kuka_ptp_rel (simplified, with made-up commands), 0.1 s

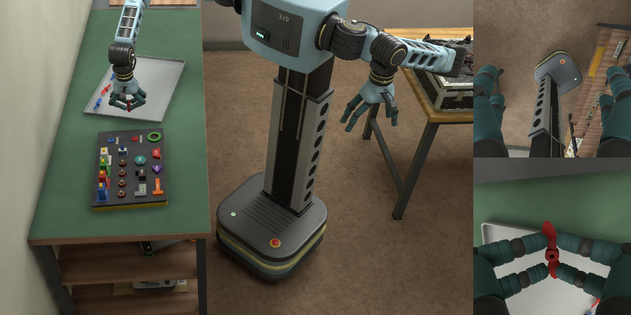R joints 92 67 -115 99 -93 67 -102, 450 -358 920, -1 -1 -100, 70 -72 0, 6, tips 19 -11 109, 19 11 109, -19 11 108, -19 -11 109. L joints 98 118 -68 135 -71 113 -17, 235 421 1173, 0 0 -100, 80 -60 0, 112, tips 19 66 131, 19 -66 131, -19 -66 131, -19 66 131. Torso joints 784. Base. Camera 1289 816 2046, -56 -45 -70, -65 76 3

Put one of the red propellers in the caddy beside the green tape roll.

R: PTP_REL {A1 -0.61, A2 -4.05, A3 0.58, A4 -2.67, A5 0.80, A6 -0.04, A7 0.39}
R: GRIP(5.8)
